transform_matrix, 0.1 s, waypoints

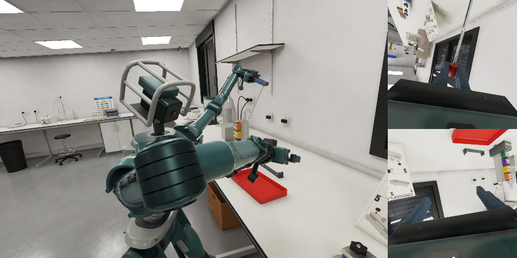R 459 33 1196, 44 80 -41, -88 48 -1, 110. L 460 551 1432, 77 -47 -44, 53 85 1, 16. Base. Camera 359 -609 1463, -29 93 -24, 96 28 -9
right matrix: -0.188 -0.879 0.438 0.459 -0.360 0.476 0.802 0.033 -0.914 -0.007 -0.406 1.196; gripper: 0.110
left matrix: -0.368 0.526 0.767 0.460 0.235 0.850 -0.471 0.551 -0.900 0.007 -0.436 1.432; gripper: 0.016
base: 0.000 0.000 0.000

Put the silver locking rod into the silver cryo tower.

right matrix: -0.188 -0.878 0.439 0.460 -0.361 0.478 0.801 0.033 -0.913 -0.008 -0.407 1.196
left matrix: -0.317 0.508 0.801 0.434 0.196 0.862 -0.469 0.562 -0.928 0.008 -0.373 1.443; gripper: 0.000
